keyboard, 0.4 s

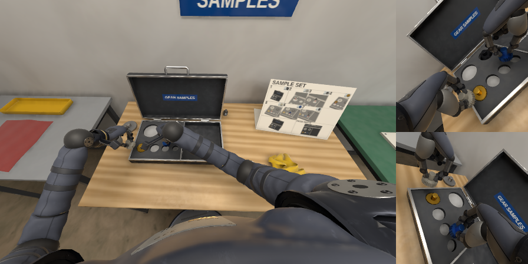R -160 560 348, -2 100 3, -57 -4 82, 9, tips 14 34 124, 24 59 126, 6 57 124, -10 43 56, -22 42 51. L -337 549 330, 1 100 4, -22 4 -97, 12, tips 15 -33 124, 23 -59 125, 6 -61 125, -10 -43 56, -22 -42 51. Base. Head -13 54. Camera 682, 0 81 58, 100 0 0

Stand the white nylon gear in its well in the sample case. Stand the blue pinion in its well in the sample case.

R> a15 f33 w1 e1 x9 thumb -1 -4 1 index 0 2 0 middle 1 2 1 L> a1 s1 x12
